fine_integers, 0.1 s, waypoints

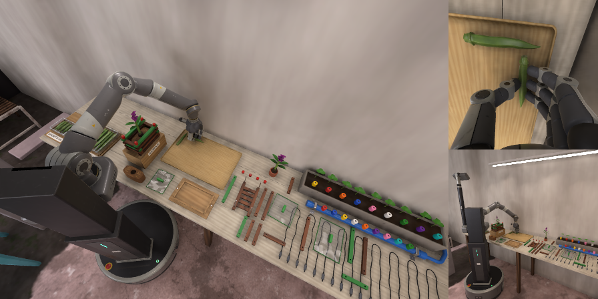R 483 -474 30, 0 0 -100, 87 -49 0, 9, tips 0 -17 176, 30 16 179, 0 15 179, -30 16 178. Base. Camera -421 -517 1139, 57 -11 -81, -10 -99 6
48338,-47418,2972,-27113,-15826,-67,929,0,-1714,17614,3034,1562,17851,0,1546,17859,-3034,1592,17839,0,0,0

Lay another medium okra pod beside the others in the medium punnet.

48345,-47430,3854,-27099,-15914,-38,0,0,-1066,17386,3034,1296,17762,0,1115,17735,-3034,1323,17747,34,-1,-3
